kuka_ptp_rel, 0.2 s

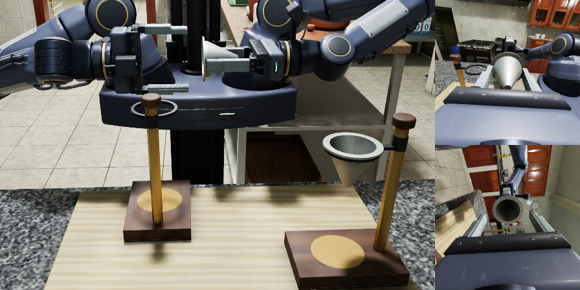R joints 74 95 90 129 -39 42 -151, 333 -40 1042, 0 100 0, 0 0 100, 96. L joints 61 59 63 130 37 34 -132, 334 16 1042, 1 -100 0, -100 -1 0, 63. Torso joints 529. Base. Camera 1166 -36 1271, -90 7 -43, 7 100 1

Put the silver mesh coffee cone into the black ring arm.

R: PTP_REL {A1 -3.48, A2 -0.50, A3 -1.79, A4 0.49, A5 -2.18, A6 -4.18, A7 1.26}
L: PTP_REL {A1 0.00, A2 0.05, A3 0.00, A4 0.05, A5 0.00, A6 -0.08, A7 -0.05}
L: GRIP(57.3)
